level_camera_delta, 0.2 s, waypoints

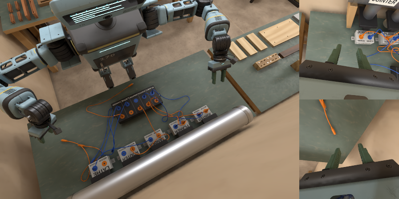R -497 750 115, -31 89 -34, -20 -41 -89, 50. L 408 736 429, 18 79 -59, -96 0 -28, 44. Base. Camera 935, 2 92 39, 100 -2 0

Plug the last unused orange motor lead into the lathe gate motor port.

R493510525515507499500
